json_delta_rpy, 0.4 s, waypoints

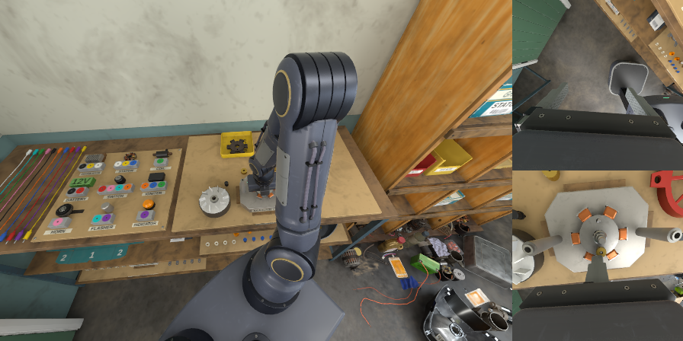R 290 -336 92, 6 -11 -99, -61 -79 5, 0. L 324 441 327, 0 0 -100, 0 -100 0, 110. Base. Head -43 52. Camera 24 -49 739, 45 -42 -79, -68 -73 0

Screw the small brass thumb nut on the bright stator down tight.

{"right": {"position": {"x": 11.5, "y": -21.2, "z": -4.9}, "rotation": {"roll": 7.8, "pitch": 10.7, "yaw": 0.7}}, "left": {"position": {"x": 2.5, "y": 0.0, "z": -0.6}}, "base": {"forward": 0.1, "left": 0.2, "turn_left": 0.0}}
